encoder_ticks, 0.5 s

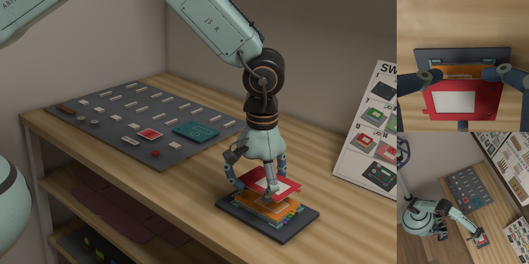R joints 48 43 86 11 44 -115, 373 -434 74, 5 -2 -100, 51 86 1, 85, tips 0 -38 138, 33 16 137, -66 38 146. Torso joints 272. Base. Camera -264 -878 580, 64 62 -44, 70 -71 2
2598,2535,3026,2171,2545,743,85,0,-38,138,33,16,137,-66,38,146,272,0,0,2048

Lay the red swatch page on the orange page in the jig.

2596,2545,3025,2171,2535,744,70,0,-36,137,31,18,137,-55,31,149,272,0,0,2048
